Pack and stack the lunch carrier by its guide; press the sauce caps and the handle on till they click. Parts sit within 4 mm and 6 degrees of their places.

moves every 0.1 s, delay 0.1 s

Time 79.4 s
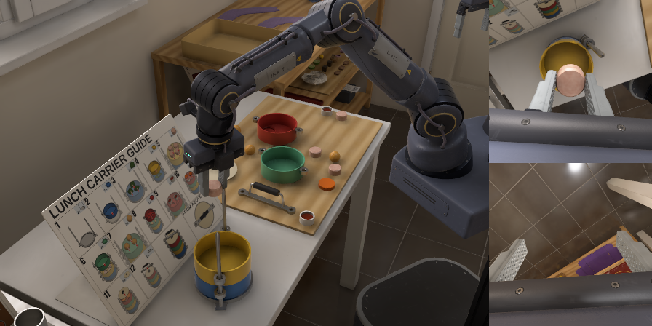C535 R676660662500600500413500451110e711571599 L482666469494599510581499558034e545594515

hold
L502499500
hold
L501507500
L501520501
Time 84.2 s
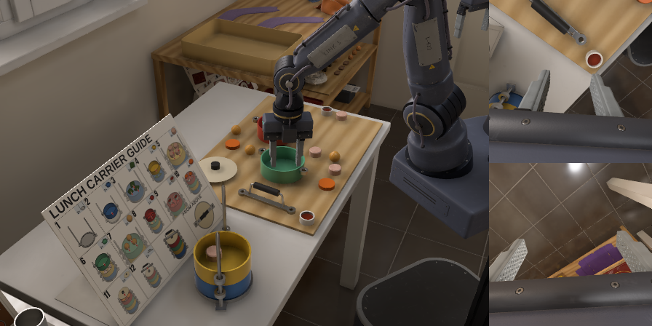C535 R677660662500600500413500451110e711571599 L525685519500600498600500504049e580571514

L532526536498513500500
L531525535498513500500
L532525536497514500500
L532525536497513501500
L533525537498513501500
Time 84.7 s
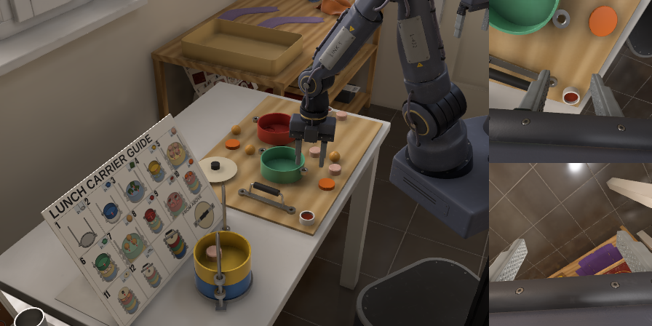C535 R677660662500600500413500451110e712571599 L542699540498600492598500478049e574572524

L532524536498512500500
L531523536498510500500
L529521533499507501500
L524516526
L515509516501501500500
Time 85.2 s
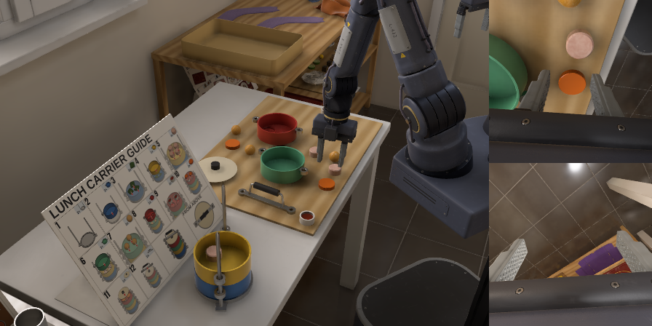C535 R677660662500600500413500451110e712571599 L558713560495599488591500459049e573578554

L506503506
hold
hold
hold
L500509499
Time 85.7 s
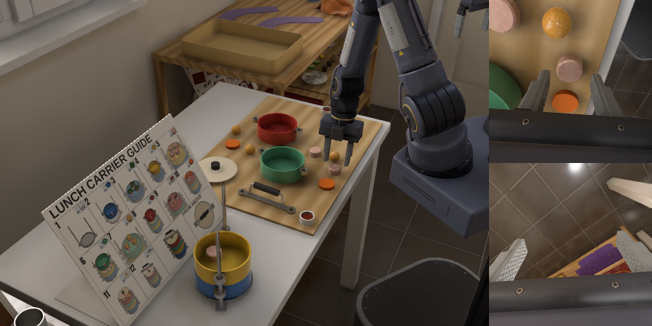C535 R677660662500600500413500451110e712571599 L562715564495599489591500458049e575580560

L500517499
L500518499
L500513499
L500506499
L500501500
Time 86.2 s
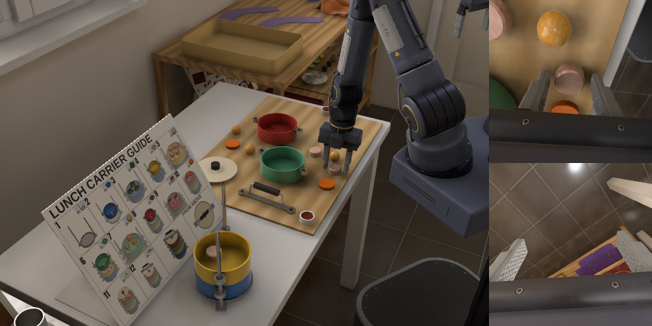C535 R677660662500600500413500451110e712571599 L562722564495599489591500458049e572586568

hold
hold
L500500499500500500483
hold
hold
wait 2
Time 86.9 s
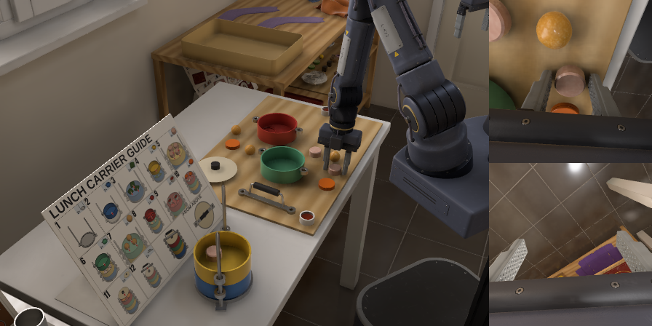C535 R677660662500600500413500451110e712571599 L562723564495599489591500458038e572587569

L500499499500500500494
hold
hold
L501498499500500500506
L500487499
L498473497
